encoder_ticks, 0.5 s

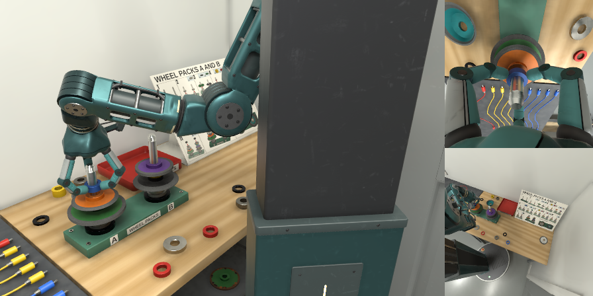R joints -97 19 89 -39 -95 -111, 97 427 127, 0 0 -100, -94 -35 0, 33, tips 0 -28 136, 20 12 136, -20 12 137. Torso joints 837. Base. Camera -628 197 541, 91 -6 -41, -7 -100 -1
944,2264,3061,1604,964,780,33,0,-28,136,20,12,136,-20,12,137,837,0,0,2048

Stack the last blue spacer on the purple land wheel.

977,2309,3208,1583,821,642,60,0,-38,144,33,19,145,-33,19,145,837,0,0,2048
